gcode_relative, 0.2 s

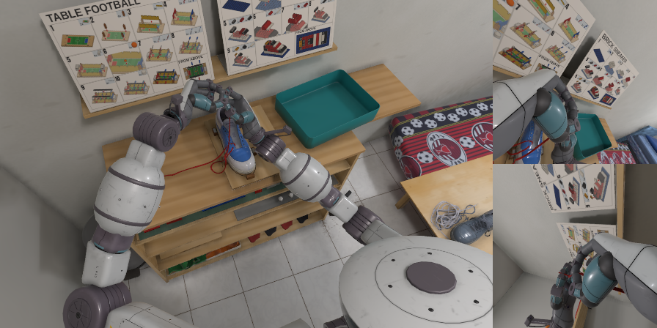R 814 96 1152, -12 67 73, 99 1 15, 0, tips 25 49 133, 31 63 135, 9 56 79. L 810 85 1179, -1 -94 -34, -100 0 5, 0, tips 24 -50 133, 28 -65 135, 9 -55 79. Base. Camera 176 271 1826, 51 -20 -84, -37 -93 0

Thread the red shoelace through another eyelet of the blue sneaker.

T1 G91 G1 X-0.1 Y-2.0 Z1.2 A-7.0 B-1.3 C0.0 S0.0
T2 G91 G1 X0.8 Y0.1 Z-1.3 A13.0 B2.1 C0.6 S0.0
